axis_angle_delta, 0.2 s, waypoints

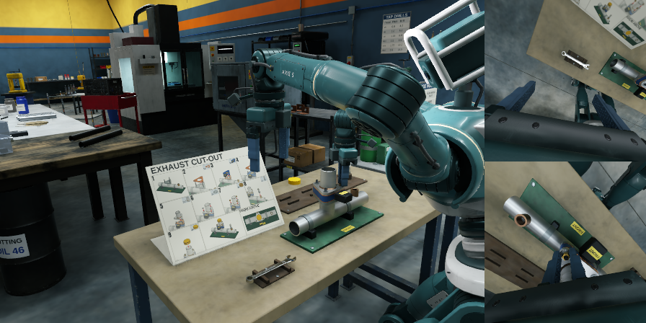R 343 -59 152, 0 1 -100, -65 76 0, 17. L 352 370 336, 0 0 -100, 0 -100 0, 110. Base. Camera -59 1002 554, 59 -76 -28, -80 -60 -4

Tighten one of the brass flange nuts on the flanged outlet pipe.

right position: 0.2 -0.1 0.0; rotation: 0.00 0.00 1.00 26.5
left position: 0.0 0.0 0.0
